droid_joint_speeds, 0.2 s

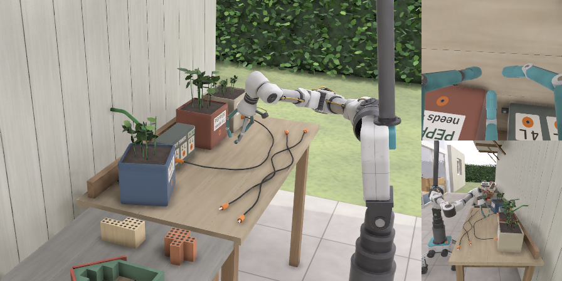R joints 74 60 -56 123 64 -105 0, 616 -347 919, 33 -19 -93, 60 80 5, 32, tips 0 -23 200, 20 12 200, -20 11 200. Torso joints 245. Base. Camera 123 1872 1871, 24 -89 -39, -96 -27 1

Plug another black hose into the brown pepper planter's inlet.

[-0.21, 0.53, 0.16, 0.20, 0.13, 0.07, 0.27, 0.81, 0.000, 0.000, 0.000, 0.000, 0.000, 0.000, 0.000, 0.000, 0.000, 0.000, 0.000, 0.000, 0.00]
